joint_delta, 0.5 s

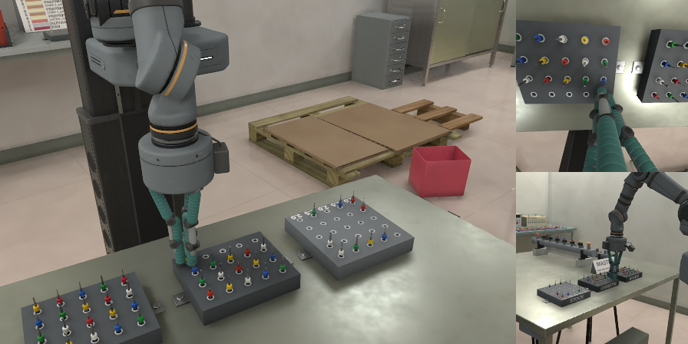R joints 36 -25 51 104 -7 29 -57, 553 -167 42, 0 0 -100, 61 -79 0, 6. Torso joints 794. Camera 1087 -406 484, -73 51 -46, 58 81 -1

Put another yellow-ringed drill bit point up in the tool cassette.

R500500501500500499500515
